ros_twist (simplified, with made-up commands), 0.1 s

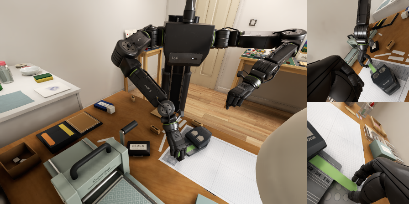R 599 -79 19, 0 0 -100, 89 45 0, 18, tips 12 24 105, 20 54 106, 6 55 106, -8 34 54, -18 33 49. L 484 135 186, 9 -16 -98, -49 85 -19, 0, tips 18 -37 67, 15 -40 104, 5 -37 63, -9 -34 55, -19 -32 50. Base. Camera 999 -198 520, -85 2 -53, 0 100 4

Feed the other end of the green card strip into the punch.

right_twist: {linear: {x: -0.032, y: 0.053, z: -0.002}, angular: {x: 0.00, y: 0.00, z: 0.00}}
right_gripper: {position: 0.004}
right_thumb: {thumb_x: 0.000, thumb_y: 0.000, thumb_z: 0.000}
right_index: {index_x: 0.000, index_y: 0.000, index_z: 0.000}
right_middle: {middle_x: 0.000, middle_y: 0.000, middle_z: 0.000}
right_ring: {ring_x: 0.000, ring_y: 0.000, ring_z: 0.000}
right_little: {little_x: 0.000, little_y: 0.000, little_z: 0.000}
left_twist: {linear: {x: 0.016, y: -0.139, z: -0.146}, angular: {x: 0.00, y: 0.00, z: 0.00}}
left_gripper: {position: 0.000}
left_thumb: {thumb_x: 0.000, thumb_y: 0.000, thumb_z: 0.000}
left_index: {index_x: 0.000, index_y: 0.000, index_z: 0.000}
left_middle: {middle_x: 0.000, middle_y: 0.000, middle_z: 0.000}
left_ring: {ring_x: 0.000, ring_y: 0.000, ring_z: 0.000}
left_little: {little_x: 0.000, little_y: 0.000, little_z: 0.000}
cmd_vel: {linear: {x: 0.000, y: 0.000}, angular: {z: 0.00}}
